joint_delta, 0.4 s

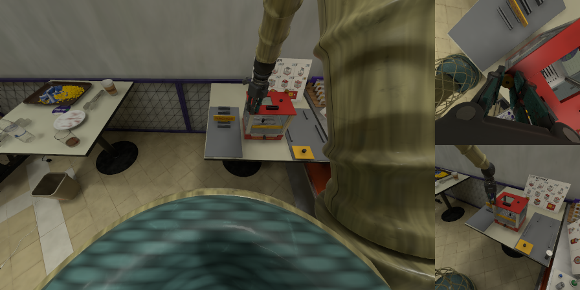R joints 141 -13 -6 106 23 -38 129, 726 -177 257, 0 1 -100, 58 -81 -1, 21. Torso joints 677. Base. Camera 123 1 766, 58 1 -81, 1 -100 0

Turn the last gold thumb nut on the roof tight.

R500498498500504499506515 B500500500
